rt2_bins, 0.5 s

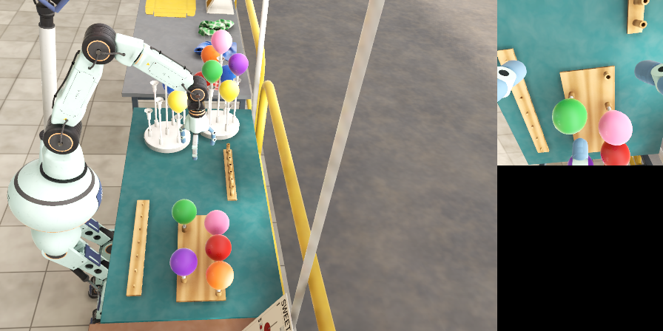R 441 -55 297, 1 -1 -100, 68 -73 1, 110, tips 0 -63 147, 55 32 146, -54 32 147. Base. Camera 161 -1459 1435, 25 72 -65, 96 -26 8

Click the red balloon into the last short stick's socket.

0 131 36 102 129 130 179 58 128 128 128 128 128 128 128 128 128 128 128 128
